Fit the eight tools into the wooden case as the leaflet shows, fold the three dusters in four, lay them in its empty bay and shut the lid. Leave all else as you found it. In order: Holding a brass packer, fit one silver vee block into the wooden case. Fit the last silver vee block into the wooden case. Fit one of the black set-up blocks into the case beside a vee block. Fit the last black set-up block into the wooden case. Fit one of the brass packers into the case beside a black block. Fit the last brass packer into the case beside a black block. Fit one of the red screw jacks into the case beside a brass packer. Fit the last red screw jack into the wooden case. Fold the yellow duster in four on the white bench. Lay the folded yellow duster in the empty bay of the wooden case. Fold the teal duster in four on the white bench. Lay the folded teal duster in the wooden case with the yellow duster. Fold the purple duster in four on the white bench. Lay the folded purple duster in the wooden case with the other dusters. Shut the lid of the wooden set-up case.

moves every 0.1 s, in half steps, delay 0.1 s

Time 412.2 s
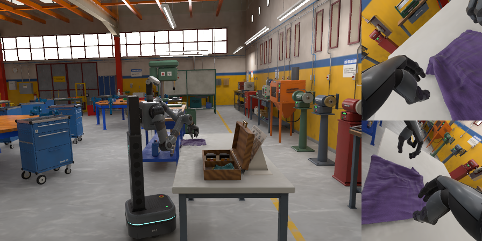C508 R530630881504600501566497575036t517520624i526573625m506573625r487540567e463631808 L528632940503600500400503506034t516478623i526428625m506428624r487460566e437552994

R535508493501534502500e511500507 L528504493
R535508495501534502500e522496498 L528506493499498498500
R533510497500532500500e517498502 L529508492
R529514498500532500500e509500511 L528508493500498500500
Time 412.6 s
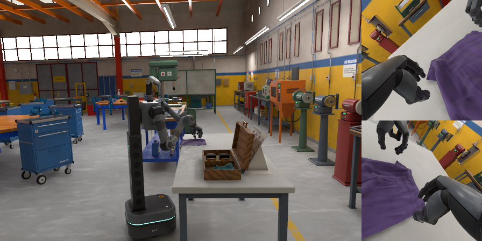C508 R537632880503600501582497557036t517520624i526573625m506573625r487540567e466630809 L535633938504600500400504505034t516478623i526428625m506428624r487460566e443554993

R526516500501534502500e511498507 L526510494
R521518501501534502500e517494499 L525512493
R520520502500532500500e512496506 L522512493501498502500
R517520502500530500500e506500513 L521512494
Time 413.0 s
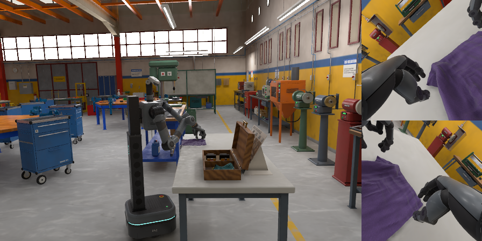C508 R543635880502600501594497535036t517520624i526573625m506573625r487540567e469630810 L540636937503600500400503504034t516478623i526428625m506428624r487460566e448556991

R512518503498526501500e511498507 L517512496
R510514503498520501500e520494497 L513510497498500501500
R508510501500514500500e515496496 L510506497
R504508499500510500500e506498501 L508504497
